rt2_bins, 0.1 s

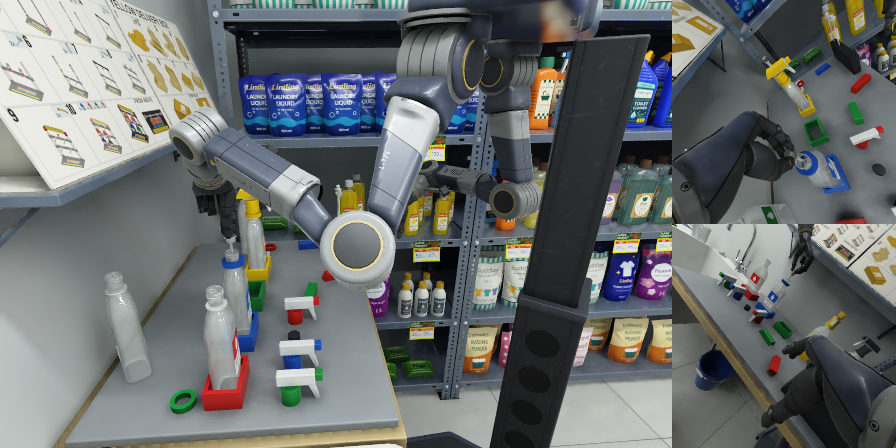R 339 -136 145, 14 32 -94, 38 86 35, 96, tips 14 -9 124, 24 102 126, 6 102 125, -10 40 66, -21 39 60. L 445 347 291, 4 -2 -100, -76 65 -4, 4, tips 15 -36 124, 24 -56 125, 7 -53 125, -10 -42 58, -22 -41 53. Base. Camera -134 768 563, 55 -75 -36, -81 -59 -1

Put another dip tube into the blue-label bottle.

0 128 128 128 128 128 128 0 128 128 128 128 128 128 128 128 128 128 128 128 128 128 128 128 128 122 128 128 128 255 128 128 128 128 128 128 128 128 128 128 128 128 128 128 128 128 128 128
